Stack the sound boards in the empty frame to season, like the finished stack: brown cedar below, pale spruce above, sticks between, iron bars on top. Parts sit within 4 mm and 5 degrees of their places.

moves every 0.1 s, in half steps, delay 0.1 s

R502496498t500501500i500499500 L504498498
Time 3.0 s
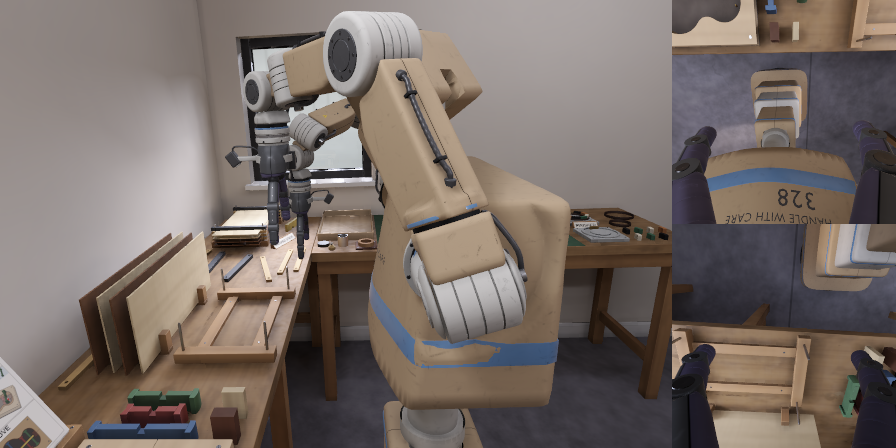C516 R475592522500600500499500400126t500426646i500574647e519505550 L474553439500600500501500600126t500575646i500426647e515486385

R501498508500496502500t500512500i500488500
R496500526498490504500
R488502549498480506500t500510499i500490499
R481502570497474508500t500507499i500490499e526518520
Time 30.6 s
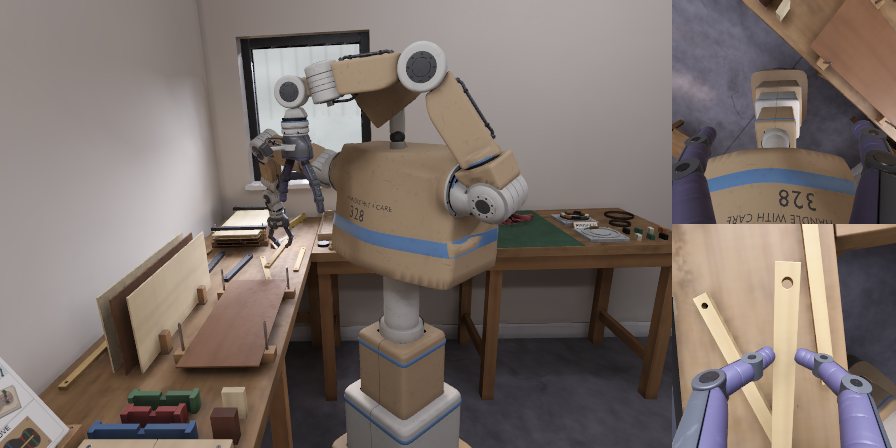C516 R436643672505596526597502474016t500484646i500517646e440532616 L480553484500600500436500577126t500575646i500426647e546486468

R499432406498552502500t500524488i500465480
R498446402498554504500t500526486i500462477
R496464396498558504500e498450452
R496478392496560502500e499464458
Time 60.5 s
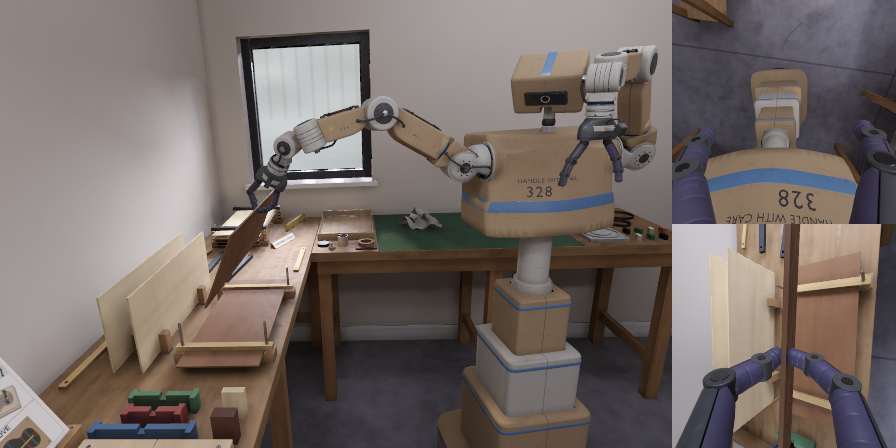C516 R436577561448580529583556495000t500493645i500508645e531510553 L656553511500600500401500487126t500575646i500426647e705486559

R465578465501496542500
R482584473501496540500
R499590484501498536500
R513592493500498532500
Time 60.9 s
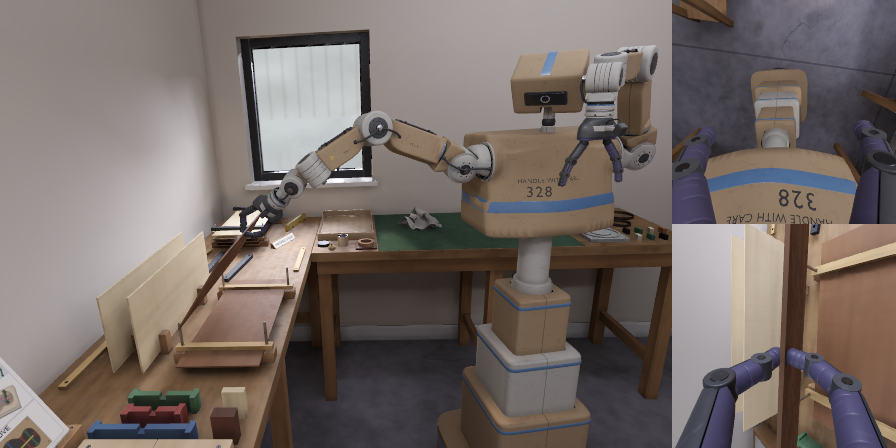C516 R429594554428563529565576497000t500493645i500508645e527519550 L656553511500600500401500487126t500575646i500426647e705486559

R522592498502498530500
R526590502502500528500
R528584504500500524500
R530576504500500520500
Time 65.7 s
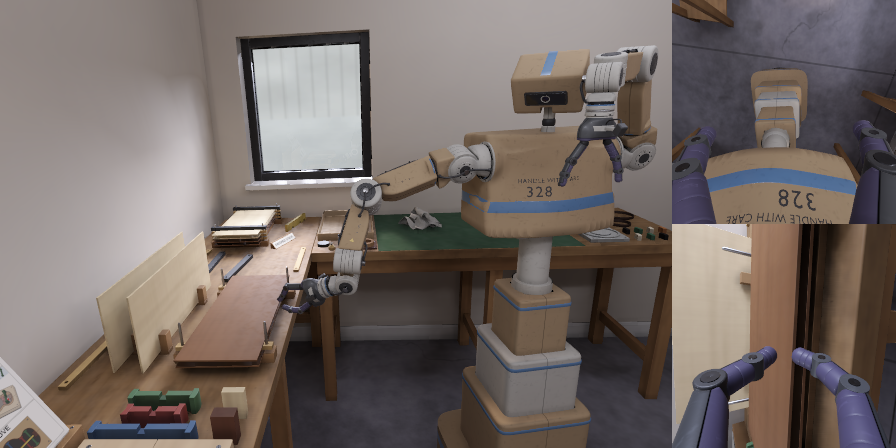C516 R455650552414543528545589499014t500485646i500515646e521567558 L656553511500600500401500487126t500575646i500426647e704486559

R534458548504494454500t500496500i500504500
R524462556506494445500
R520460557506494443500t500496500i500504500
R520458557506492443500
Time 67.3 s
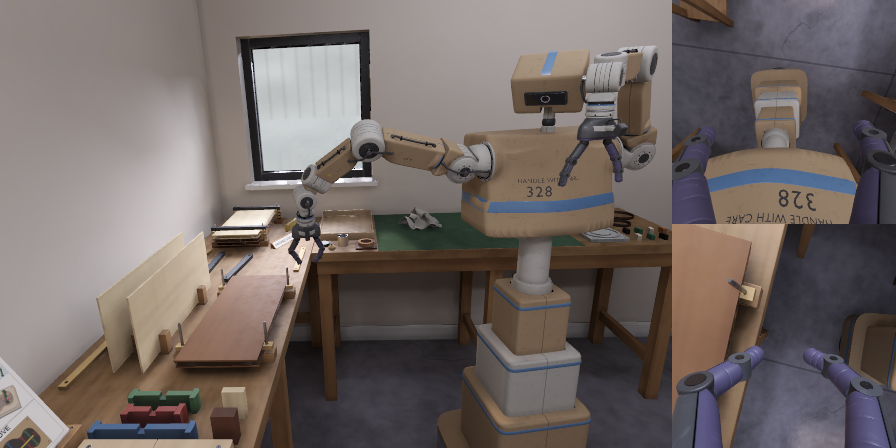C516 R471628583496597525598499518037t500473646i500526647e523527552 L656553511500600500401500487126t500575646i500426647e704486559

hold
R502498504
hold
R502498502
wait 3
B500498499
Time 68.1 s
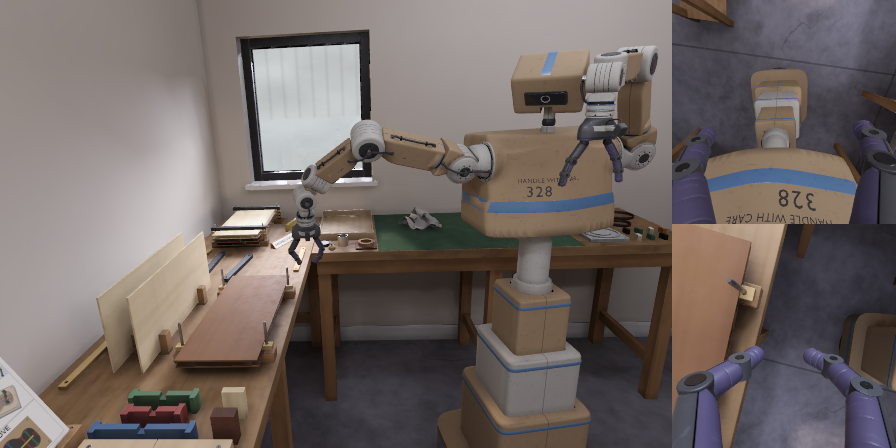C516 R471628583496597525598500518037t500473646i500526647e523528552 L656553511500600500401500487126t500575646i500426647e704486559

B499495498
B498491497
B496487496
B495483494
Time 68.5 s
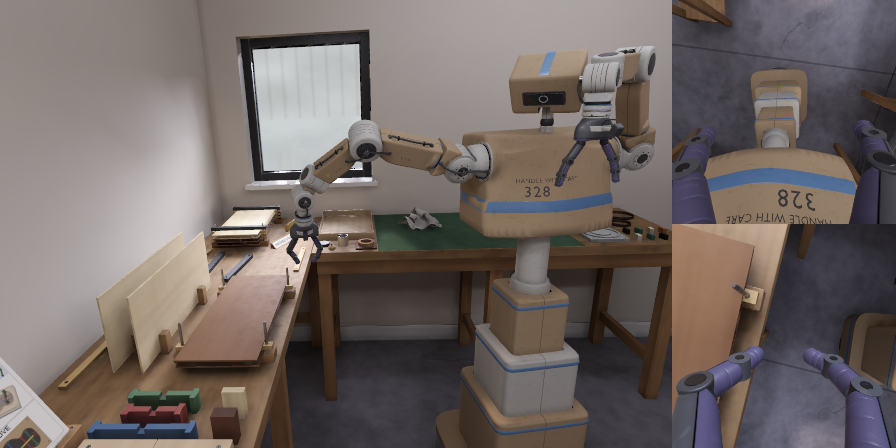C516 R469628585496597525598500518037t500473646i500526647e521528553 L654553511500600500401500487126t500575646i500426647e702486559

B495479492
B494476491
B493472490
B492468489
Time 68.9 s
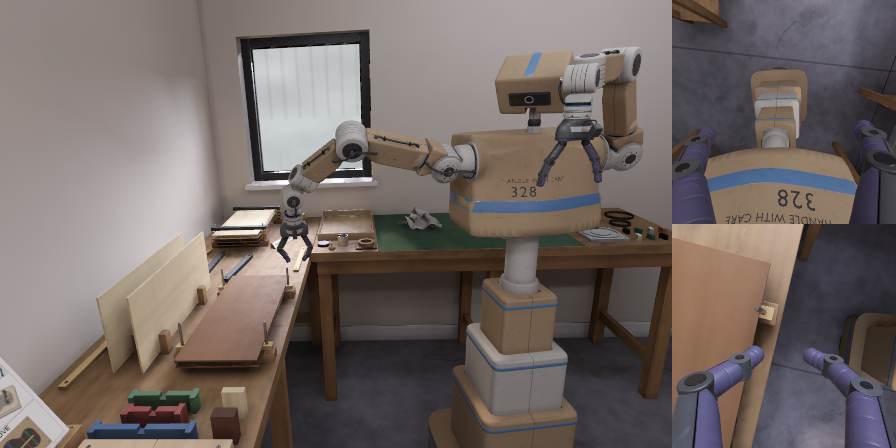C516 R459628590496597525599500515037t500473646i500526647e512528557 L642553513500600500401500489126t500575646i500426647e693486559

B492466488
B490464487
B489460486
B489458485
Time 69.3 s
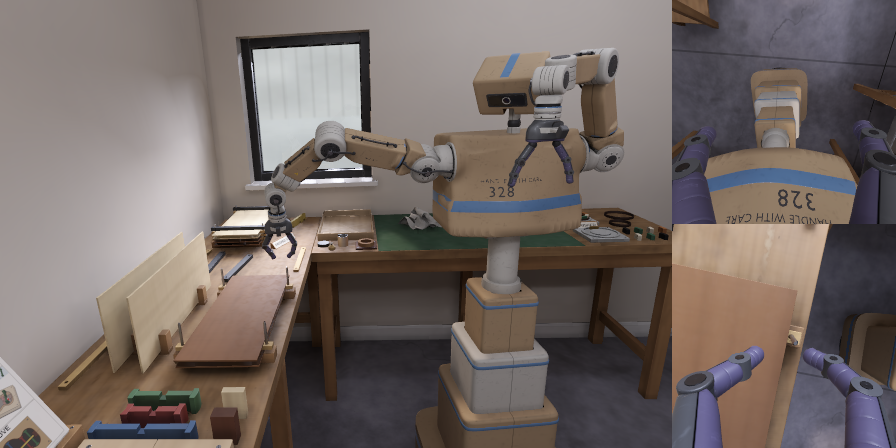C516 R445628599497597526599500512037t500473646i500526647e497528564 L625553515500600500400500493126t500575646i500426647e678486560

B489454484
B488454483
B487452483
B487450482
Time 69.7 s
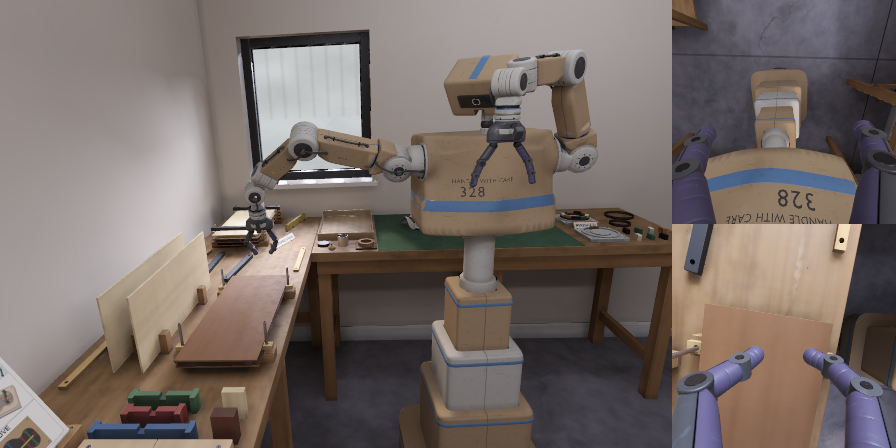C516 R426628612499597526600499507037t500473646i500526647e477528573 L602553519500600500400500498126t500575646i500426647e658486561

B487448481
B486447481
B486447481
B486446481
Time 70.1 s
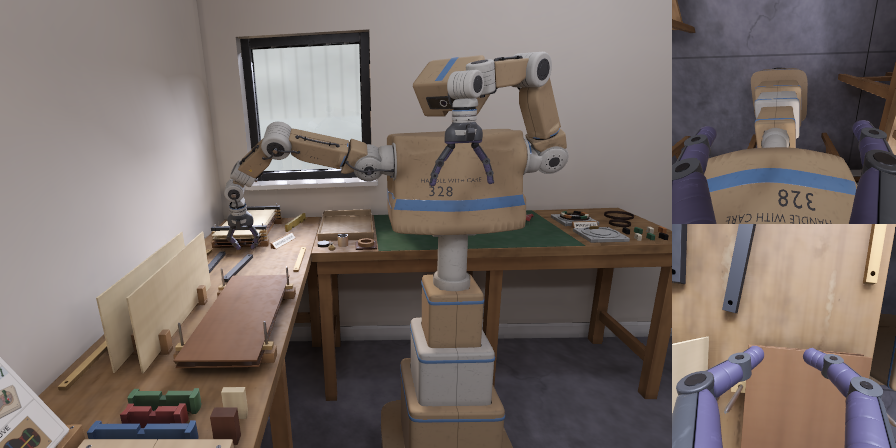C516 R407628627500597526600500502037t500473646i500526647e455528586 L578553525500600500400500503126t500575646i500426647e636486564

B486446481
B485446481
B486447481
B486448481
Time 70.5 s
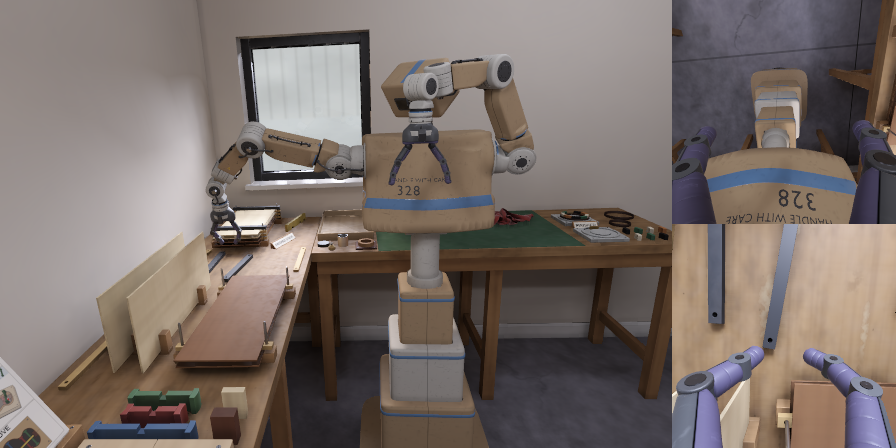C516 R387628644501597526600500496037t500473646i500526647e433528600 L552553533500600500400500508126t500575646i500426647e612486569

B487448481
B487450482
B487452483
B488454484
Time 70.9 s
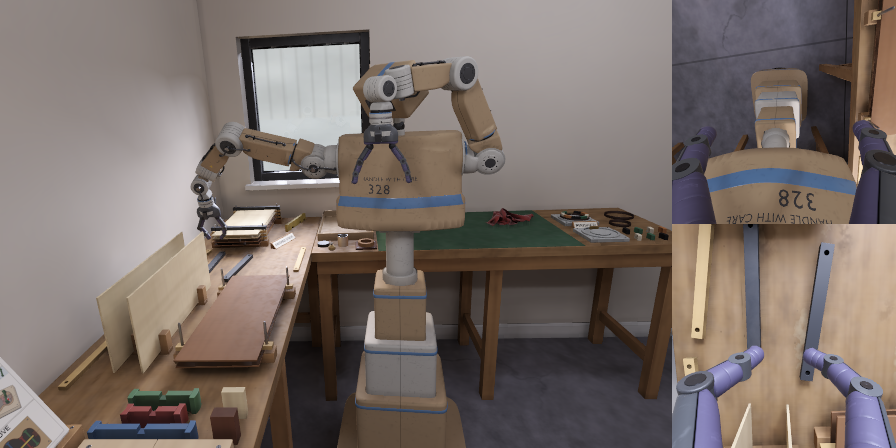C516 R369628661503597525600500491037t500473646i500526647e413528615 L527553542500600500401500514126t500575646i500426647e590486574

B489456485
B489457485
L502498502 B490461486
B490463486
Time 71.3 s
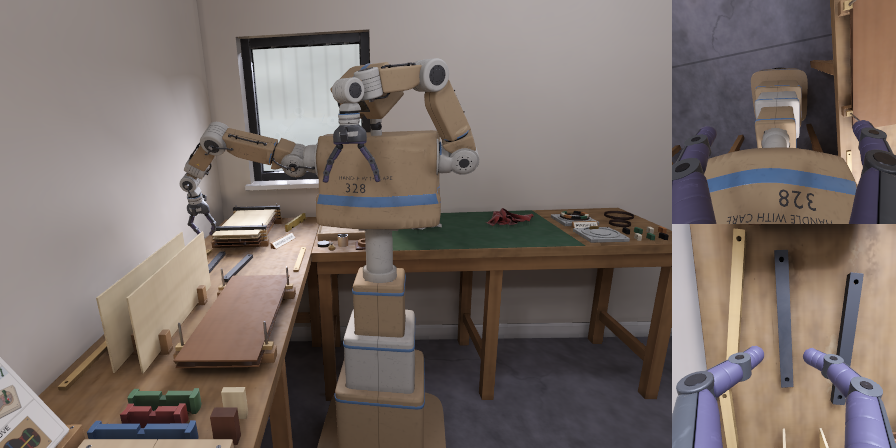C516 R354628677504597525599500487037t500473646i500526647e395528629 L507553550500600500402500518126t500575646i500426647e571486580

B491467488
B492470489
B493472490
B494476492
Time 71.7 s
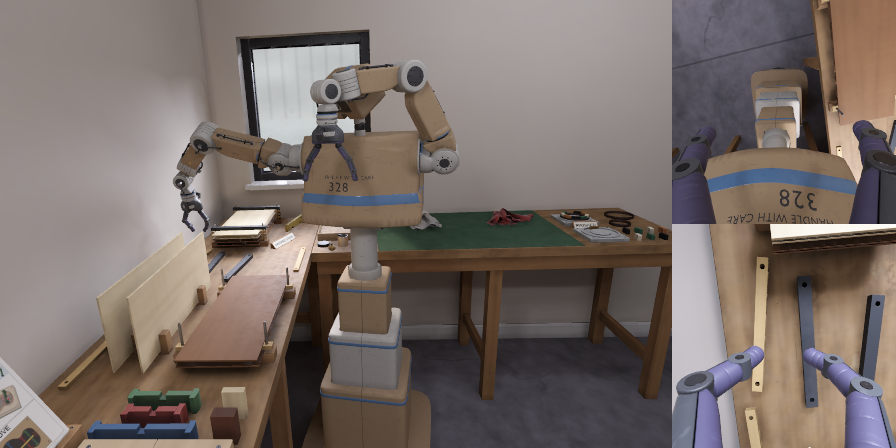C516 R344628689505597525599500483037t500473646i500526647e383527640 L493553557500600500402500522126t500575646i500426647e556486585

B495480493
B496484494
B497488496
B498492497
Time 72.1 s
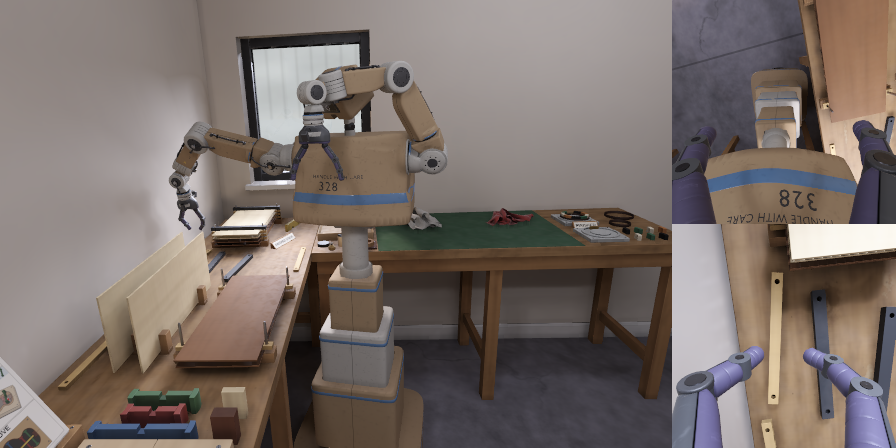C516 R337628696505597525598499481037t500473646i500526647e375527647 L484553561500600500403500524126t500575646i500426647e547486588

B499496498
hold
hold
hold
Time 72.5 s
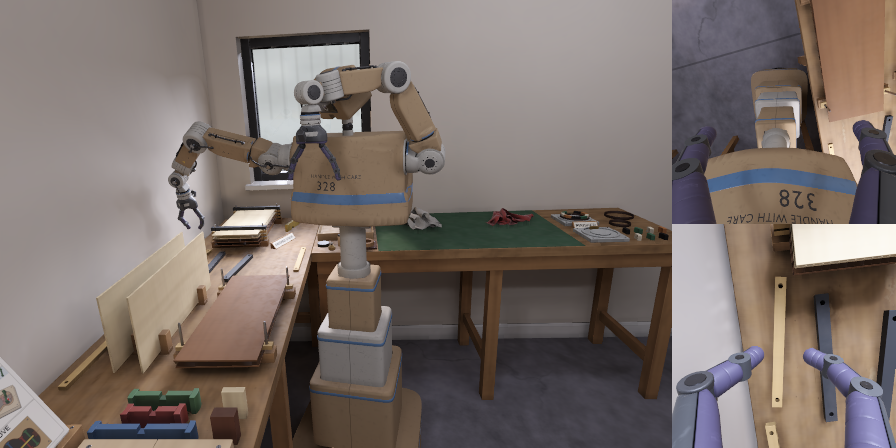C516 R336628698505597525598500481037t500473646i500526647e373527649 L482553562500600500403500524126t500575646i500426647e545486589

R500516498
R498538494
R493562489
R491576487i500499500
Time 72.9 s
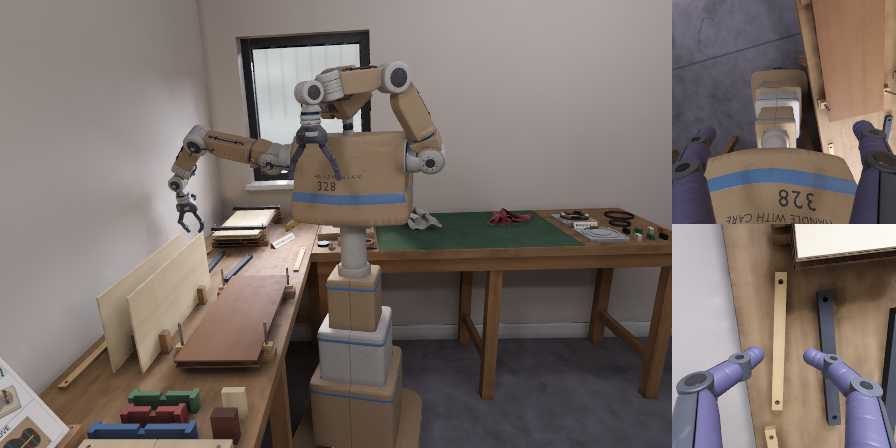C516 R336633697506597525598499481037t500473646i500526647e372530650 L482553562500600500403500524126t500575646i500426647e545486589

R493580489t500501500
R497572492t500500501
R500562496t500504499i500494498
R502552498t500502500i500499500
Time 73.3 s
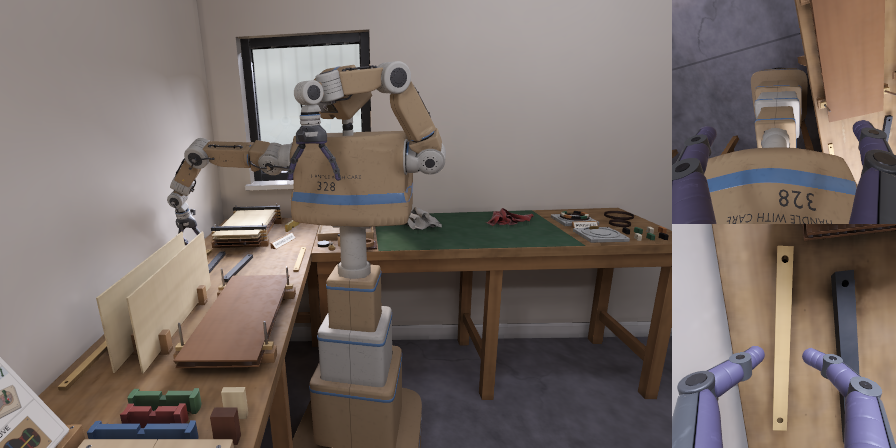C516 R334650694506597525598499481036t500473646i500525647e371542653 L482553562500600500403500524126t500575646i500426647e545486589

R504548500t500504499i500494499
R504546500t500499501i500501501
R502542502t500503499i500495499
R502536502t500504501i500497501
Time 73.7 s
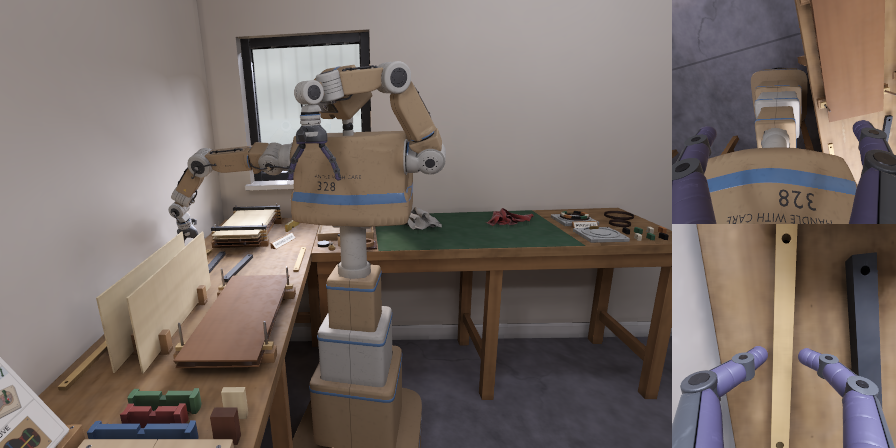C516 R334660694506597525598499481029t500476646i500522646e371552656 L482553562500600500403500524126t500575646i500426647e545486589

R504524502t500504500
R504512500500498502500t500504501i500497501
Rt500505500i500495500
Rt500505500i500495500
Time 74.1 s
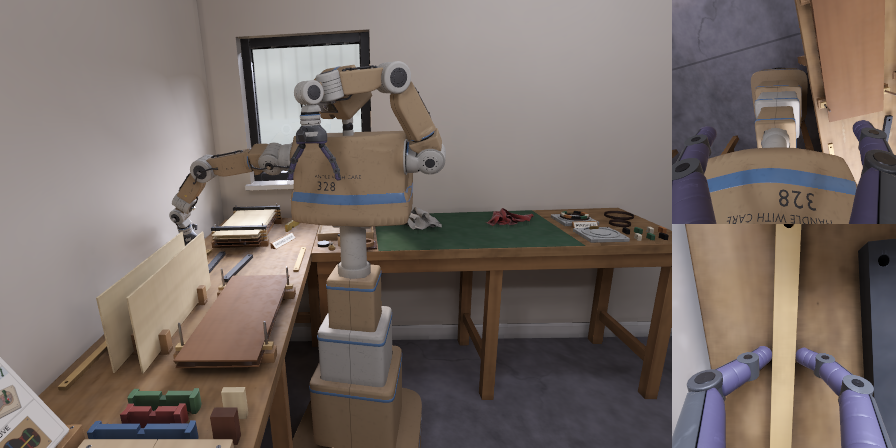C516 R334665694505597525598500481021t500481646i500519647e372558658 L482553562500600500403500524126t500575646i500426647e545486589

R504500502t500501499i500498499
Rt500511495i500483493
Rt500521490i500469484
R504496502t500527486i500462477
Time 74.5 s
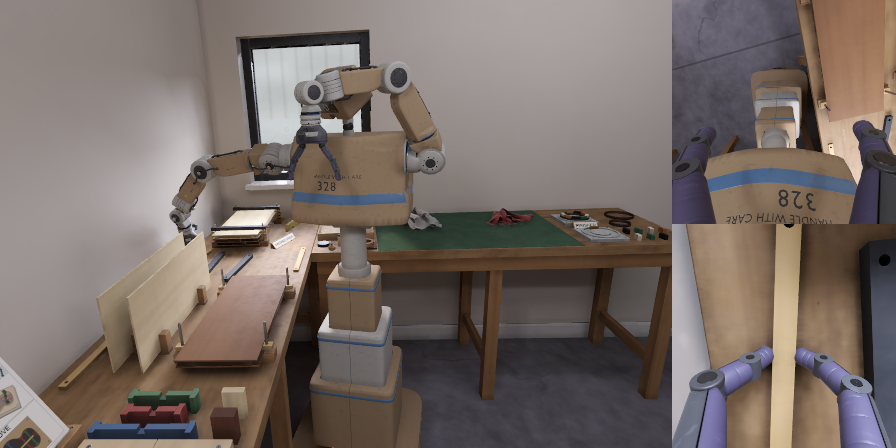C516 R334665694505597525598500482017t500483645i500516646e372558658 L482553562500600500403500524126t500575646i500426647e545486589

R504478502
R504456502t500523489i500466481
R504436502t500517493i500474488
R506426502t500511496i500482493
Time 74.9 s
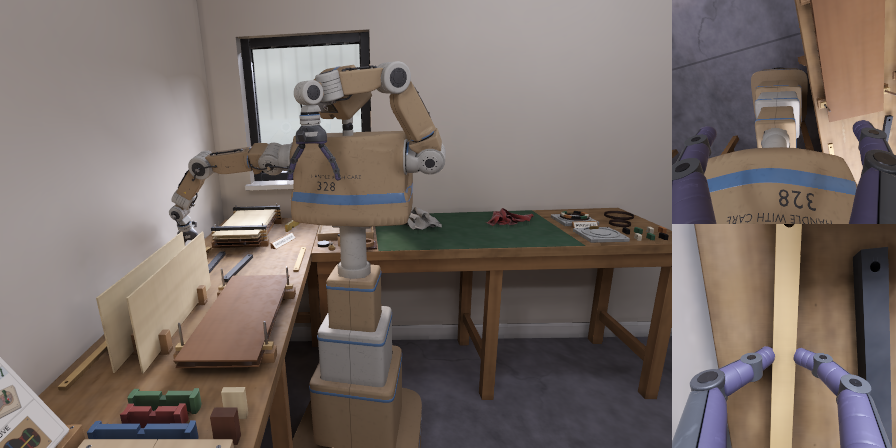C516 R334660694505597525598500482016t500484645i500516646e371554657 L482553562500600500403500524126t500575646i500426647e545486589

R504422502t500512495i500480491
R502426502t500512496i500482493
R502436502
R502446502
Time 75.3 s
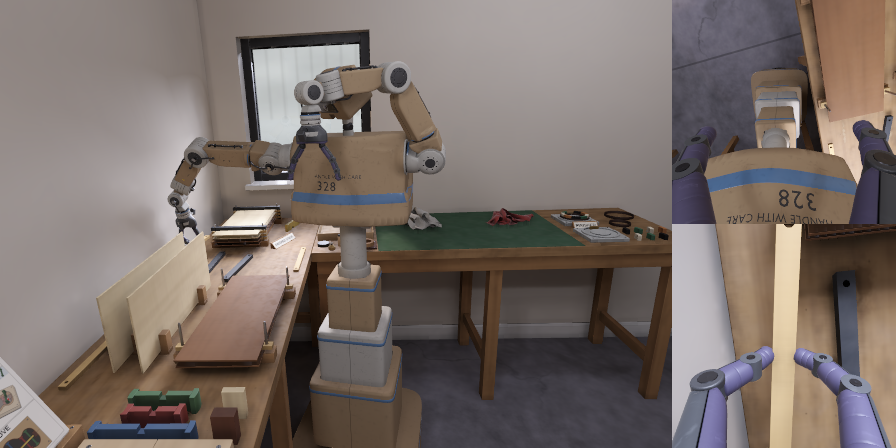C516 R334646694504597525598500482017t500483646i500516646e371542652 L482553562500600500403500524126t500575646i500426647e545486589

R504468502t500512495
hold
R504496500
hold
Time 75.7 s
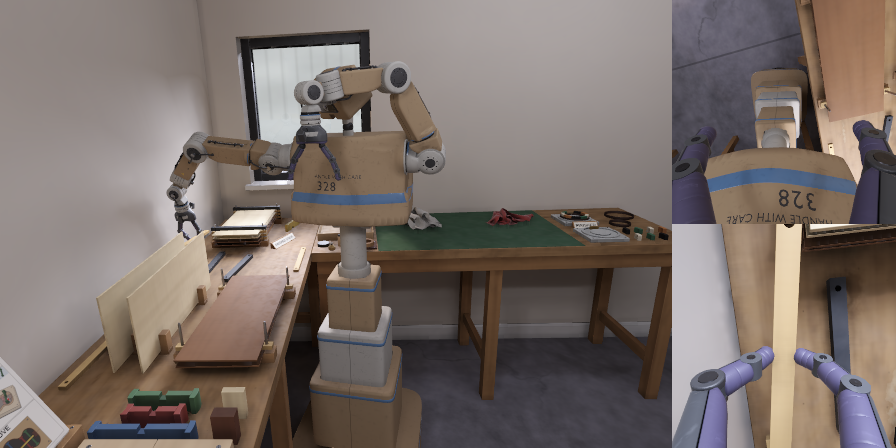C516 R334641694505597525598500482017t500483646i500516646e371537650 L482553562500600500403500524126t500575646i500426647e545486589

R506496500500502500500
R522488498500514500500
R538478497500526500500
R556468494500538500500
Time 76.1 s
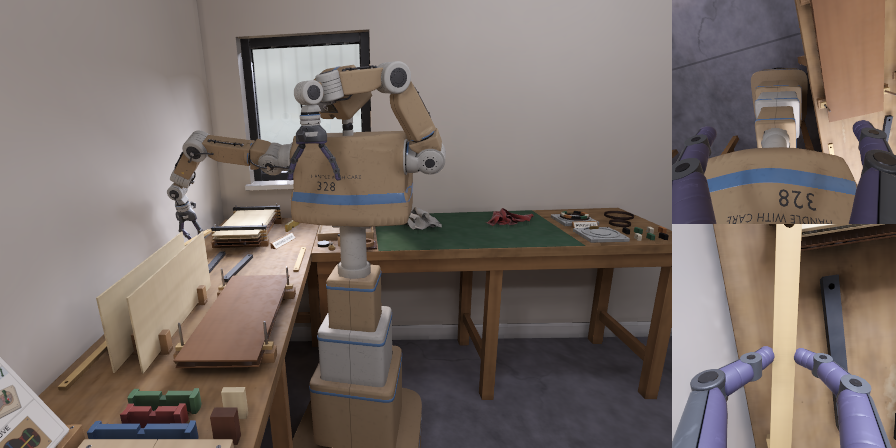C516 R336639693506597525597500475017t500483646i500516646e371535650 L482553562500600500403500524126t500575646i500426647e545486589

R572462492500548500500
R577460490500554500500t500513494i500480491
R577462490500556498500t500516493i500476489
R578468492498556498500t500519491i500472486
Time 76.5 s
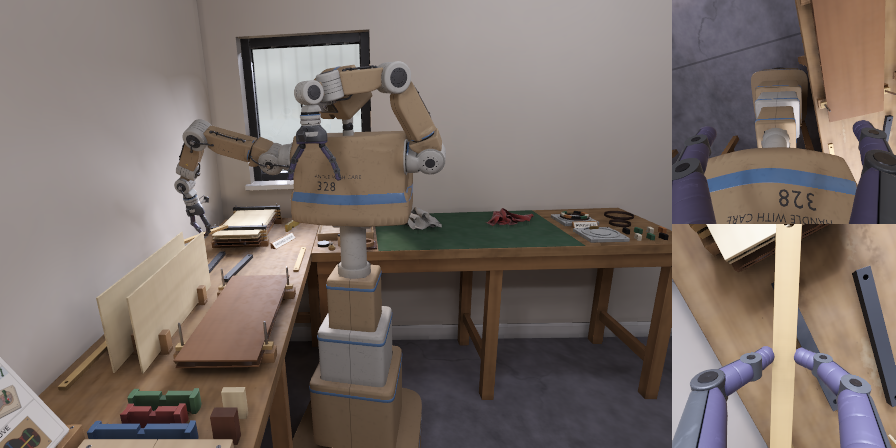C516 R350633691514597521583501444016t500483645i500516646e374525648 L482553562500600500403500524126t500575646i500426647e545486589

R578474492498554498500t500521490i500469483
R578482492500554498500t500523488i500465480e513474507
R580488492500556498500t500525487i500462478e511480509
R577494490500554500500t500523489i500465481
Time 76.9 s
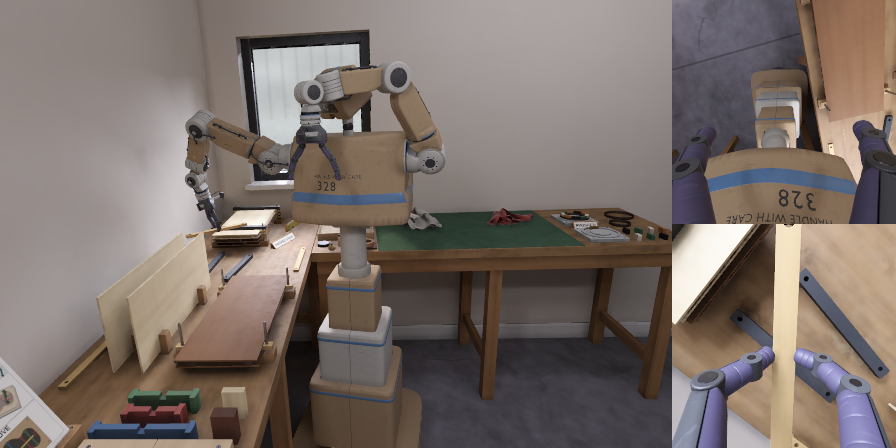C516 R366628689521597514555500416015t500484645i500516646e377517649 L482553562500600500403500524126t500575646i500426647e545486589

R577498490498554500500t500517493i500473487
R580500492498554498500t500511496i500482493
R580502492498554498500
R578504492500554498500
